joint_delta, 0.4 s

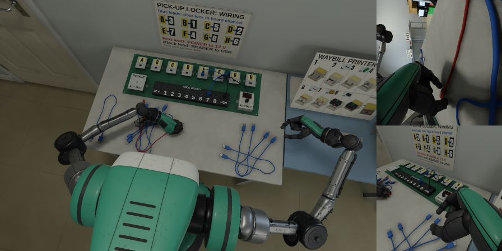R joints -2 73 35 88 121 -89 -11, 420 -435 221, -19 60 -78, 93 35 4, 11, tips 15 28 124, 15 66 125, 7 43 74, -10 40 66, -21 40 59. L joints 55 50 -64 108 108 -53 -122, 438 18 13, 45 -55 -70, 77 64 0, 11, tips 15 -28 124, 15 -66 125, 7 -43 72, -10 -40 64, -21 -39 58. Torso joints 208. Base. Camera 98 -89 1061, 31 6 -95, 17 -98 0

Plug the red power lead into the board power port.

R500500500500500500500501t500500500i500500500m500500500r500500500l500500500 L500500500500499500500501t500499500i499499500m500500502r500500502l500500501 B500500500
